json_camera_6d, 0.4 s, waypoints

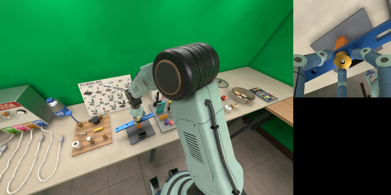R -65 156 701, 1 70 71, 78 44 -45, 39, tips 0 -27 146, 24 14 146, -24 14 147. Base. Head -19 46. Camera 1520, 0 -70 -72
{"arm": {"position": [-0.065, 0.156, 0.701], "rotation": [0.632, -0.557, 0.539, 0.775, 0.444, -0.450], "gripper": 0.039, "thumb": [0.000, -0.027, 0.146], "index": [0.024, 0.014, 0.146], "middle": [-0.024, 0.014, 0.147]}, "base": [0.000, 0.000, 0.000], "head": [-0.329, 0.798]}

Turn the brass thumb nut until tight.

{"arm": {"position": [-0.065, 0.153, 0.698], "rotation": [-0.119, -0.707, 0.697, 0.993, -0.094, 0.074], "gripper": 0.040, "thumb": [0.000, -0.028, 0.146], "index": [0.024, 0.014, 0.146], "middle": [-0.025, 0.014, 0.147]}, "base": [0.000, 0.000, 0.000], "head": [-0.321, 0.798]}
